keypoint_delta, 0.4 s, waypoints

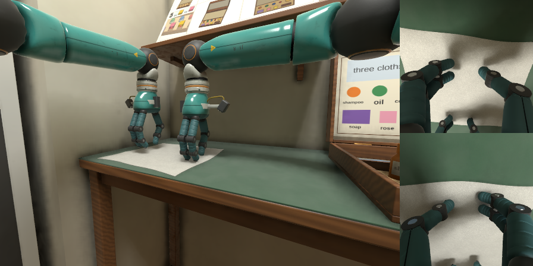R -8 99 411, -1 100 -1, -44 -1 -90, 37, tips 0 -28 145, 12 26 146, -12 27 147. L -155 84 494, 1 100 -1, 45 0 89, 38, tips 0 28 145, 12 -27 146, -12 -27 147. Base. Head 0 7. Camera 116, 0 12 99, 100 0 0

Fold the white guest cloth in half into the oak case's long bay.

R503504499505500502501499494t500500500i500503501m500500500 L500500500t500500500i500500500m500500500 B500500500 E500500
